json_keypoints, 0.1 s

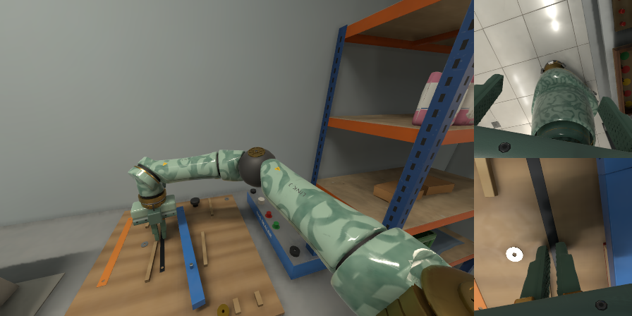R 655 -172 30, 0 1 -100, -37 -93 -2, 9. L 330 350 63, -7 -1 -100, 49 -87 -3, 110. Base. Head -46 20. Camera 221 -66 424, 65 -67 -35, -72 -70 0
{"right": {"points": [654.8, -173.7, 149.6, 660.7, -158.5, 29.8, 649.9, -185.3, 29.4]}, "left": {"points": [338.6, 351.1, 182.7, 362.1, 293.8, 61.1, 298.0, 406.9, 64.9]}, "base": [0.0, 0.0, 0.000], "head": [-0.799, 0.355]}

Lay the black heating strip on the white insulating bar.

{"right": {"points": [654.7, -173.8, 144.9, 663.3, -153.7, 25.0, 646.9, -193.4, 24.8]}, "left": {"points": [339.1, 350.5, 182.8, 362.5, 293.3, 61.2, 298.4, 406.4, 65.1]}, "base": [-0.1, -0.2, 0.000]}
